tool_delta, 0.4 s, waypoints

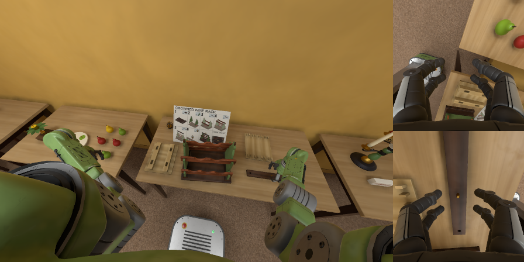R 515 861 311, -1 100 -1, -15 -1 -99, 61, tips 18 -39 147, 18 38 147, -18 39 147, -18 -39 146. L -564 701 309, 0 100 0, -15 0 99, 51, tips 18 33 147, 18 -34 147, -18 -34 147, -18 34 147. Base. Camera 916, 0 79 62, 100 0 0

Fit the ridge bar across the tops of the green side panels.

R499499505500501500490t500505499i500492499m500492499r500508499 L500500500500500500501t500500500i500499500m500499500r500501500 B500500500
